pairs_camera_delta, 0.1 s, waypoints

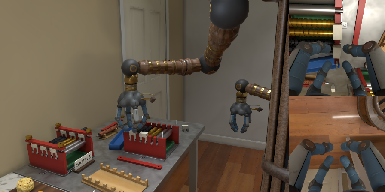R 606 211 1551, 4 97 24, -96 10 -25, 31, tips 0 -25 178, 26 0 179, 0 26 178, -26 0 179. L -57 147 1164, 2 97 23, 33 21 -92, 48, tips 0 34 179, 34 0 178, 0 -33 179, -33 0 179. Base. Camera 1309, -3 -97 -23

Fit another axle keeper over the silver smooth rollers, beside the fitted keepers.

R: position x=+0 y=+0 z=+0 rotation rx=+0.1 ry=+0.0 rz=-0.1 thumb thumb_x=+0 thumb_y=+0 thumb_z=+0 index index_x=+0 index_y=+0 index_z=+0 middle middle_x=+0 middle_y=+0 middle_z=+0 ring ring_x=+0 ring_y=+0 ring_z=+0 | L: position x=-21 y=-31 z=+5 grip=-1 thumb thumb_x=+0 thumb_y=+0 thumb_z=+0 index index_x=-1 index_y=+0 index_z=+0 middle middle_x=+0 middle_y=+0 middle_z=+0 ring ring_x=+0 ring_y=+0 ring_z=+0
